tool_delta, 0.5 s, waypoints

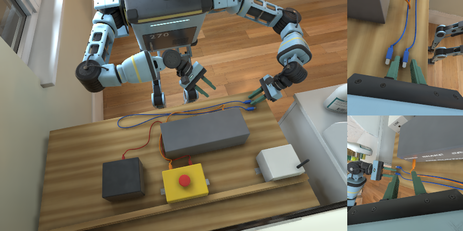R 105 719 542, 73 61 -31, -68 57 -46, 32. L 320 847 577, -63 77 -8, -12 1 99, 27. Base. Camera 869, -5 86 51, 100 6 0

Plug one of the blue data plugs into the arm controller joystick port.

R500500500 L493500508
